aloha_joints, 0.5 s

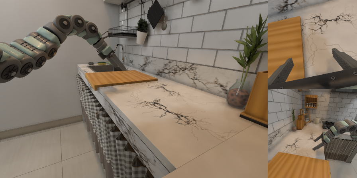R joints -14 18 -30 18 -62 -31 20, 712 419 977, 66 10 -75, 15 -99 0, 110. Torso joints 195. Base. Camera 503 -365 1109, 35 88 -32, 93 -36 4
[-0.238, 0.312, -0.529, 0.309, -1.080, -0.541, 0.353, 1.00, 0.195, 0.000, 0.000, 0.000]

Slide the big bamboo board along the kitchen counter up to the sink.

done
